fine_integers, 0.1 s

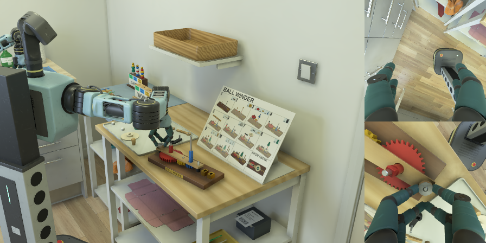R 329 -398 870, 1 0 -100, -32 95 0, 20, tips 19 -17 130, 19 19 131, -19 4 126, -19 -5 126. L 302 369 1047, 0 0 -100, 0 -100 0, 112, tips 19 66 131, 19 -66 131, -19 -66 131, -19 66 131. Base. Camera -960 -1182 1620, 81 43 -40, 47 -88 0
32874,-39836,87024,-5063,30948,-4,1977,1872,-1736,12985,1857,1861,13070,-1857,384,12625,-1857,-538,12641,30175,36930,104667,-31407,1,14,11170,1856,6610,13104,1857,-6605,13106,-1857,-6605,13105,-1857,6614,13101,0,0,0

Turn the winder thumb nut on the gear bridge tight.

33050,-40278,87068,-296,31368,-10,499,1871,1504,11025,1757,-2937,9272,-1857,-2872,9852,-1857,2806,9864,30199,36957,104650,-31408,1,8,11170,1856,6610,13104,1857,-6605,13106,-1857,-6605,13105,-1857,6614,13101,4,5,0
